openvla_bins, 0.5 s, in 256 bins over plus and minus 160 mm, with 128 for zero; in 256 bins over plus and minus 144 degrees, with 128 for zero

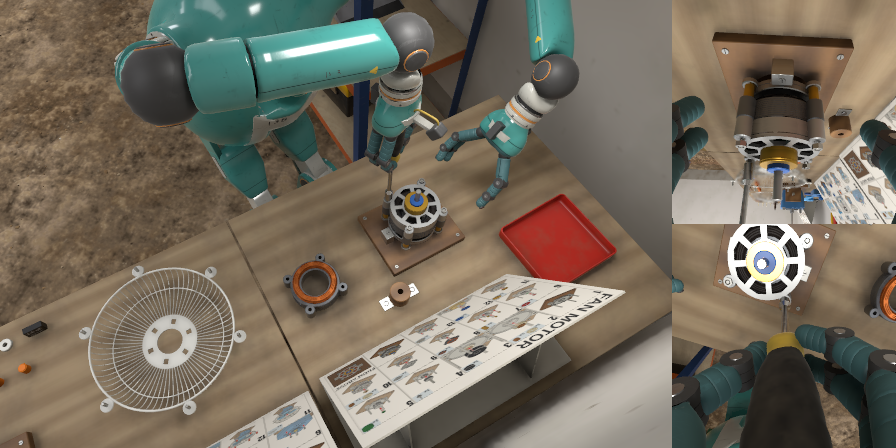R 95 -118 832, 3 47 88, -63 70 -34, 15, tips 0 -17 145, 12 15 146, -12 16 146. L 246 -90 951, -48 64 60, 48 77 -43, 105, tips 0 61 146, 12 -60 147, -12 -61 147. Base. Camera 930, -3 -47 -88

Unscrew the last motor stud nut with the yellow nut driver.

128 129 130 128 128 128 1 128 128 128 128 128 128 128 128 128 128 128 128 128 128 128 213 128 128 128 128 128 128 128 128 128 128 128 128
